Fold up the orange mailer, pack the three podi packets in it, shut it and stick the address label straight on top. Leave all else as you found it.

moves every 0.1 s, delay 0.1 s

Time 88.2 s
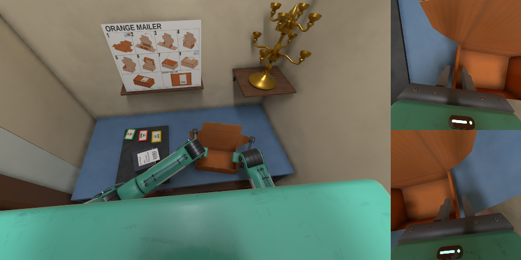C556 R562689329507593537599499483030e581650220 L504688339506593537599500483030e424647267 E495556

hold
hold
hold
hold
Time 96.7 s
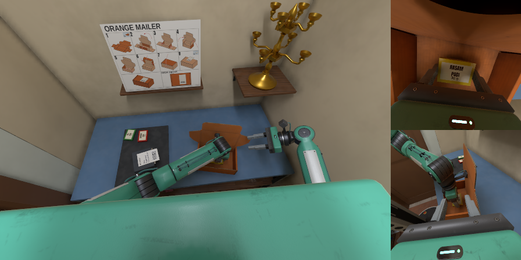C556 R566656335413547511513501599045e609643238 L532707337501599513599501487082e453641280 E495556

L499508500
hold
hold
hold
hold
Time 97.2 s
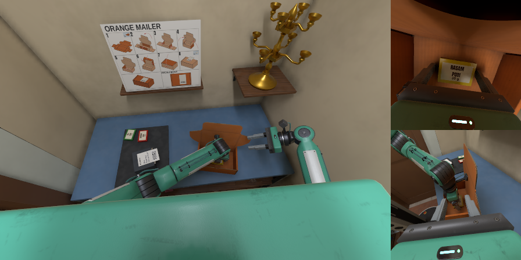C556 R566656335413547511513501599045e609643238 L532710337502599514599500487102e454641279 E495556

L499485496
L498468494
L498458493e491499505
L496458493500500500483e491498507
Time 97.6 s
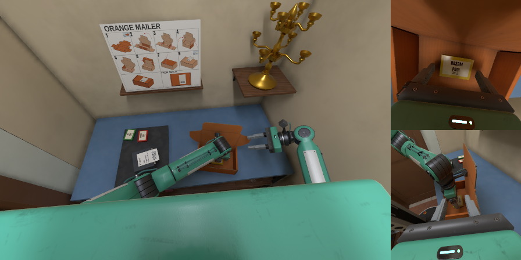C556 R566656335413547511513501599045e609643238 L532702336502599514599500487102e452641279 E495556

L490456496500499500500
L480457500501497500500
L464472507502497500500
L452488513502497500500
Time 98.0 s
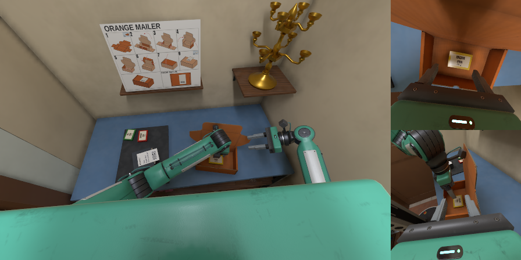C556 R566655335413547511513501599045e609643238 L526685335502599515599500489085e446641281 E495556

L444498517501497501500
L443500517501497501500e458498500
L445500517502497500500e459496499
L446500517502497500500e460495497
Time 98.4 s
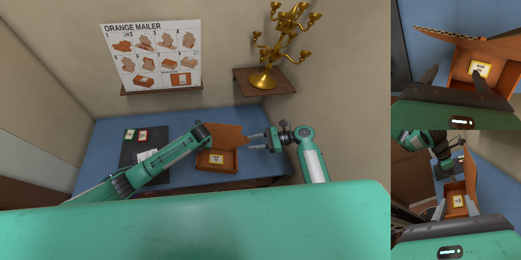C556 R566655335413547511513501599045e610643238 L502684343500598518600501494085e426641280 E495556

L446500517502497500500
L445500517502497500500
L444500517502497500500
L445500517502497500500
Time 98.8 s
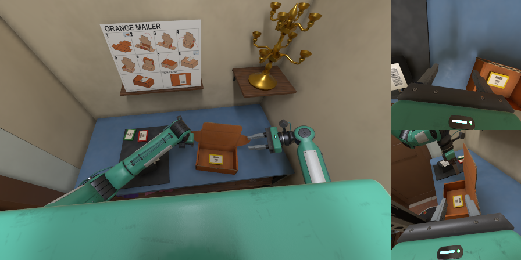C556 R566656335413547511513501599045e610643238 L482684350500598520600500498085e414639278 E495556

L444501517502497500500
L445501517502497500500
L444500517502497501500e469488496
L445500517502497501500e471487497
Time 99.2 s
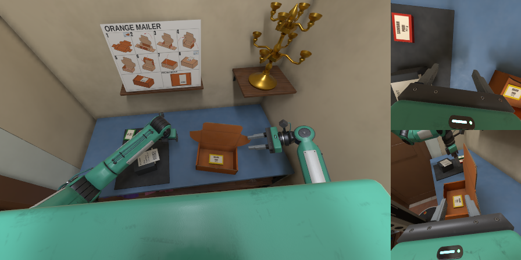C556 R567656335413547511513501599045e610643238 L460685357499597523600500502085e401636275 E495556

L446500517502497500500
L446500517502497500500
L445500517502497500500
L446500517502497500500
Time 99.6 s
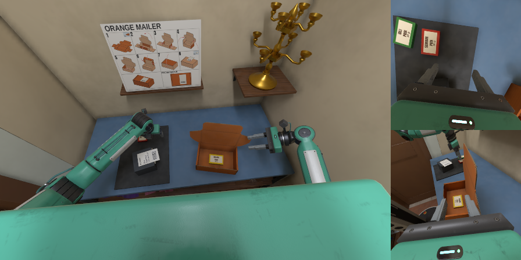C556 R567655335413547511513501599045e610643238 L437685365498597525600501506085e389631273 E495556

L445500517502497500500
L450500515502497500500
L467499510
L487499503
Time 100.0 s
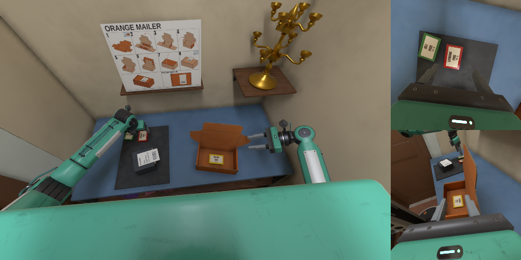C556 R567655335413548511513501599045e610643238 L416686372497596527599500511085e382626272 E495556

hold
hold
hold
hold
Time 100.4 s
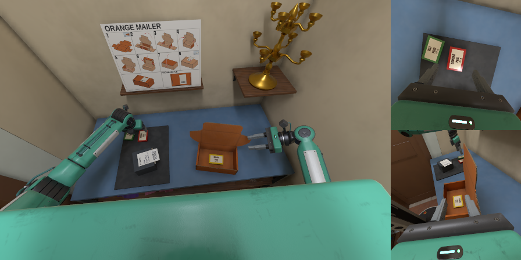C556 R567655335413548511513501599045e610643238 L414685372497596527599500511085e381626271 E495556

L501499499
hold
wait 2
L500517503
L499535508
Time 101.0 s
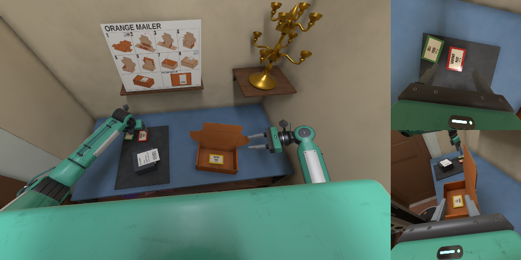C556 R567655335413548511513501599045e610643238 L415685372497596527599500511085e381626271 E495556

L499545510
L499542511
L499533508e516504512
L499522505
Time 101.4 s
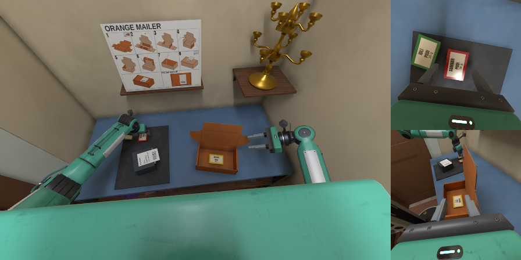C556 R567655335413548511513501599045e610643238 L415702376497596527599500511085e388629275 E495556

L499510502
L500503500
L500499499
L500499499500500500460
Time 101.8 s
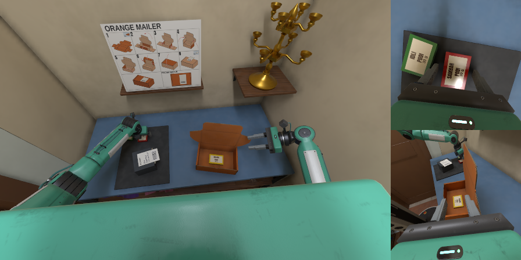C556 R567655335413548511513501599045e610643237 L414708378497596527599500511085e391630277 E495556

hold
hold
hold
hold
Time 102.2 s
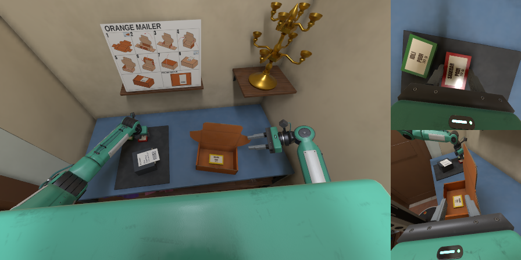C556 R567655335413548511513501599045e610643237 L414708378497596527599500511058e391630277 E495556

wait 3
L500479493
L501458487
L502446483500501500500
L507449482500502500500
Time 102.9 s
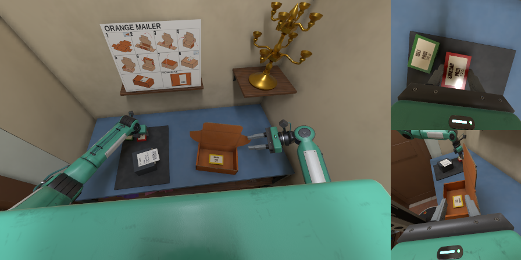C556 R567655335413547511513501599045e610643237 L415700376497596527599501511058e387629274 E495556

L521461480500503500500
L536476478500503500500
L547489478499503500500e509507500
L551495479e514509502
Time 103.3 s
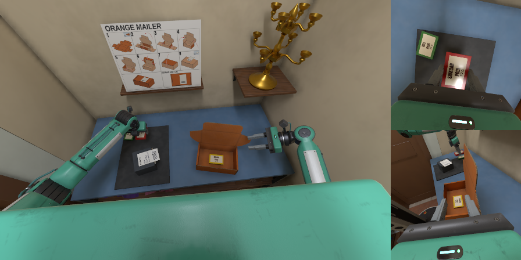C556 R567655335413548511513501599045e610643238 L423684368497596528600501507058e382627270 E495556

L551499479500502500500
L551501479500503499500
L550501479500503499500
L549500479500503500500
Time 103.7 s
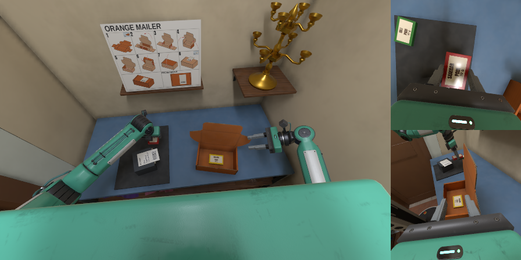C556 R567656335413548511513501599045e610643238 L444684360499596527600500504058e388632270 E495556

L550500479500503500500
L550500479500503500500
L550500479500503500500
L551500479500503500500e529510505
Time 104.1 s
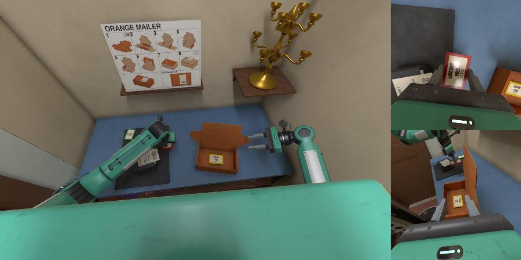C556 R567656335413548511513501599045e610643238 L464684351500596527600501499058e399637271 E495556

L550500479500503500500e530509506
L549500479500503499500e531509505
L549500479e533508503
L550500480500502500500
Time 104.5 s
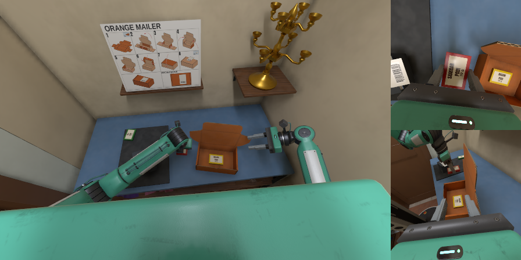C556 R566655335413547511513501599045e610643238 L486684343501596527600501495058e411642272 E495556

L551501481500503500500
L550502483500503500500
L551503485500503499500
L552504487500503499500
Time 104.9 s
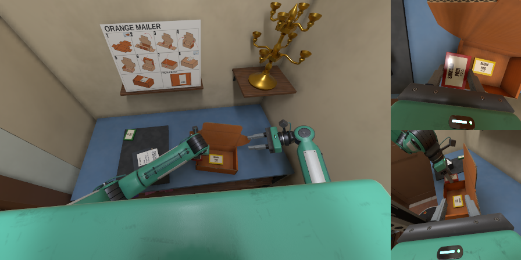C556 R566656335413547511513501599045e609643238 L507685336502596527600501492058e426644273 E495556

L552504488500503500500e542498506
L549504488500503500500e540496506
L531502493
L510500497
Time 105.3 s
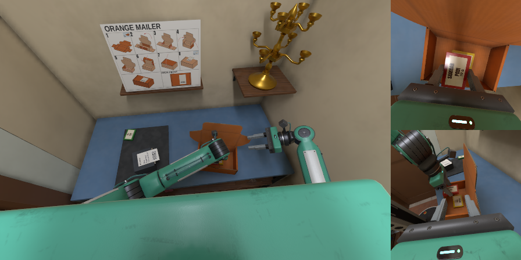C556 R566656335413547511513501599045e609643238 L528687331502596527599501487058e444644275 E495556

hold
hold
hold
hold
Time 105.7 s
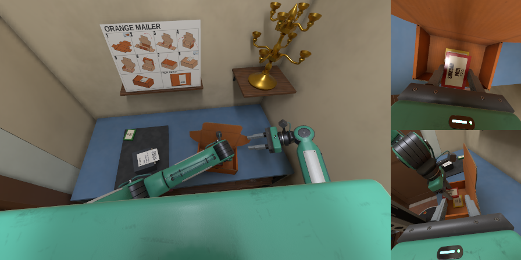C556 R566656335413548511513501599045e609643238 L531688330503596527599500487058e446644275 E495556

L501514505
L502530511
L501538514
L502536513
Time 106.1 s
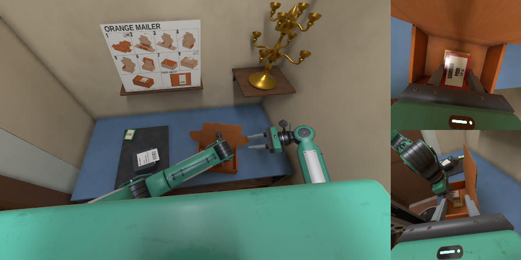C556 R566656336413547511513501599045e609643238 L532694333503596527599501487058e447644275 E495556

L501527509
L500517505501500500518
L499508502
hold
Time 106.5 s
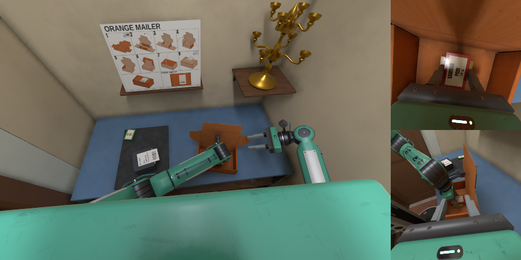C556 R566656335413547511513501599045e609643238 L532706337503596527599501487066e450643275 E495556

L499501499
hold
L499501499500500500500
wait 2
L499488495
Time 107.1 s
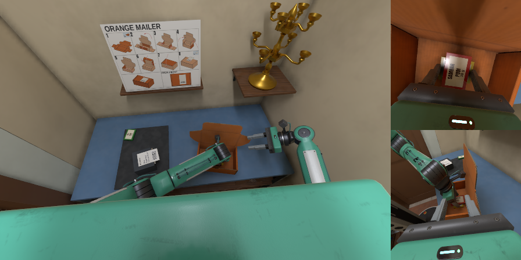C556 R566656336413547511513501599045e609643238 L532706337503596527599500487076e451643275 E495556

L498475492e493500503
L498467490
L496467490500500500510
L490463491499500500500
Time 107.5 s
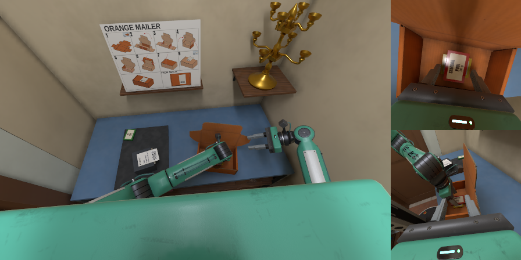C556 R566655335413547511513501599045e609643238 L532698335503596528599501487076e448643276 E495556

L480461494
L464472503498499500500
L451488512e463498505
L444498517498499501500
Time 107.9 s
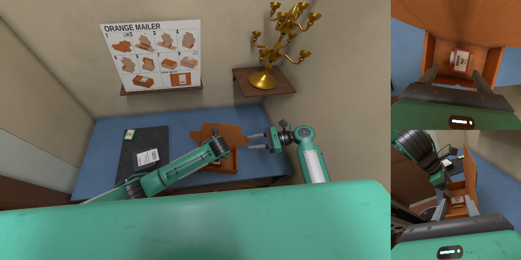C556 R566655335413547511513501599045e609643238 L524684333503596526599500487086e441644276 E495556

L443500518
L445500517499499500500
L445500517499499500500
L445500517498499500500
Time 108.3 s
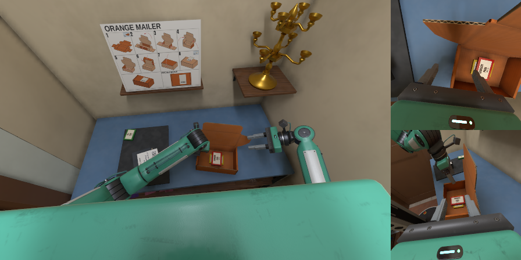C556 R566655335413547511513501599045e610643238 L502684341503597524599500488086e424643276 E495556

L444500518e463490501
L444500518499499501500e463488501
L445500518499499501500
L445500517
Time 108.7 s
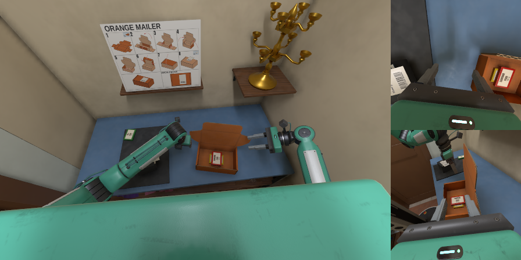C556 R566655335413547511513501599045e610643238 L479684349502598522599500489086e408639275 E495556

L445500516498500500500
L445500516
L445500517499499500500
L445500518499499501500
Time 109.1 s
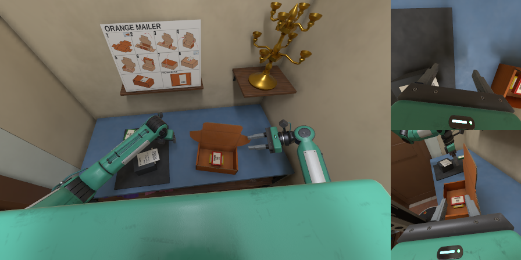C556 R567655335413547511513501599045e610643238 L457684356502598520599500490086e396634274 E495556

L444500518498499501500
L445500517
L446500517499499500500
L445499518499499500500
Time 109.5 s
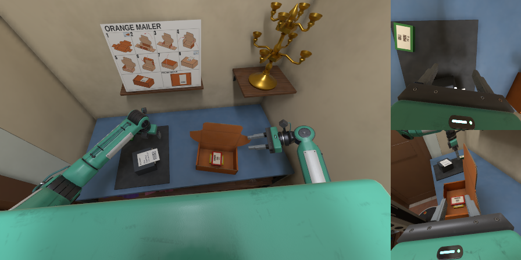C556 R567655335413548511513501599045e610643238 L434685364501598517600501491086e386629274 E495556

L445499517e484484507
L445500517499499500500
L445500517498499500500
L446500517
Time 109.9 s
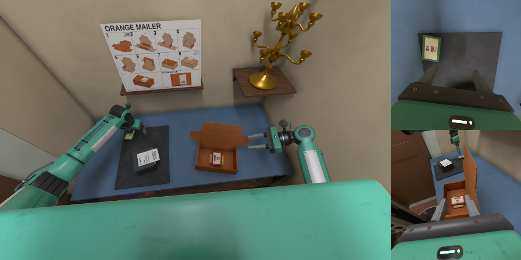C556 R567655335413548511513501599045e610643238 L411685371501599516600500492086e380622275 E495556

L450499516499500501500
L469499509
L489499503
L499499499
